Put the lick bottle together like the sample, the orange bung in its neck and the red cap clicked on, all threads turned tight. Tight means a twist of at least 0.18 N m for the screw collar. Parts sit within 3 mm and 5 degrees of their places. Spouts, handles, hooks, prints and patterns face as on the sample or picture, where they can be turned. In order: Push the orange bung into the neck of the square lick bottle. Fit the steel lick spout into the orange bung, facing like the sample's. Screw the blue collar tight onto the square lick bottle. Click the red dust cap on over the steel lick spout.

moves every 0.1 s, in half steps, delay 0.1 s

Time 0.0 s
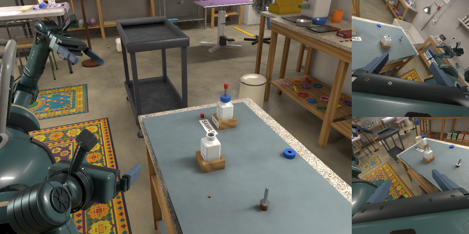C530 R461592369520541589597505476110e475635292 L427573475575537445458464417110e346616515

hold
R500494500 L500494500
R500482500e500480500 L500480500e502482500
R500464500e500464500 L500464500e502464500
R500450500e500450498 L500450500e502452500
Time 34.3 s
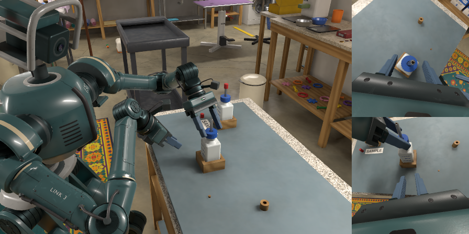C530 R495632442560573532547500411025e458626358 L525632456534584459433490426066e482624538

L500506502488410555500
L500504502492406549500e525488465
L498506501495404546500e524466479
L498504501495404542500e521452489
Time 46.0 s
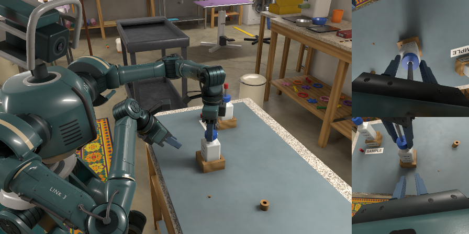C530 R495632442560573532547500412025e458625357 L525636459500600500505500600052e494599524

L500500500498388500500
L500500500498388500500
L500500500500388500500
L500500500500388500500e502492499
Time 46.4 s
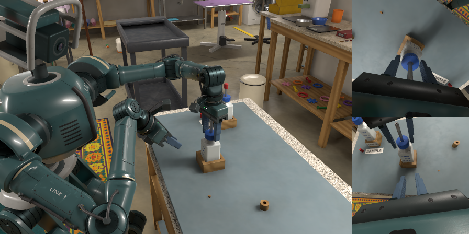C530 R495632442560573532547500412025e458625357 L525636459500600500432500573052e494599525

L500500500500388500500
L500500500500388500500
L500500500500390500500
L500500500500390500500
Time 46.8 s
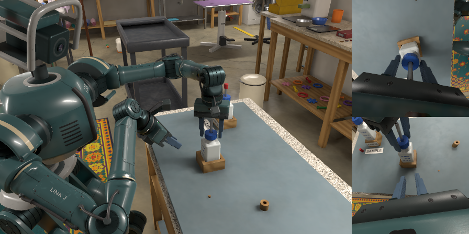C530 R495632442560573532547500411025e458626357 L525636458500600500400500503052e494598524

L500500500500388500500
L500500500500388500500
L500500500500388500500
L500500500500388500500
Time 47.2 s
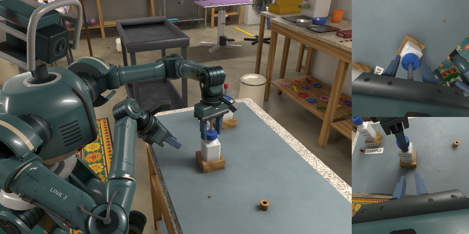C530 R495632442560573532547500412025e458626357 L525636459500600500428500431052e494599524

L500500500500388500500
L500500500500388500500e501494502
L500500500500388500500
L500500500500388500500
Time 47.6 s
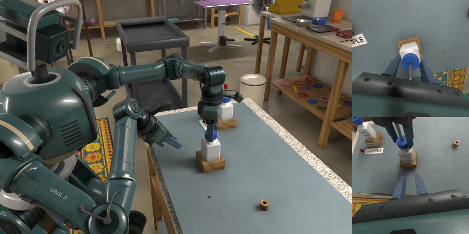C530 R495632442560573532547500412025e458626357 L525636459500600500499500400052e494598524

L500500500500390500500
L500500500500390500500
L500500500500388500500
L500500500500398500478
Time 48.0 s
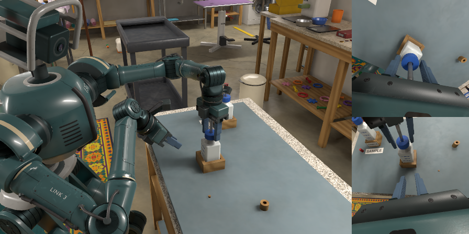C530 R495632442560573532547500412025e458626357 L525636459500600500570500429052e494598524

hold
L500500500500500500500
L500500500500552500500
L500502500500584500500
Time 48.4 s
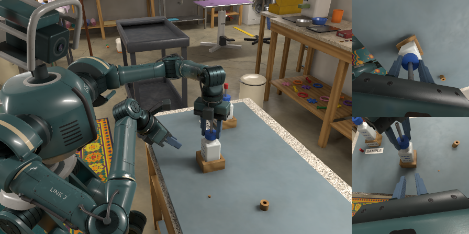C530 R495632442560573532547500412025e458626357 L525636459500600500589500454041e494599524

L500502500500598500500
L500500500500600500500
L500500500500602500500
L500502500500600500500
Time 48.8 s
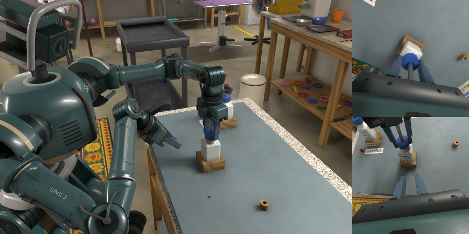C530 R495632442560573532547500411025e458626357 L525636459500600500536500407040e494599524

L500502500500600500500
L500502500500600500500
L500500500500602500500
L500500500500602500500
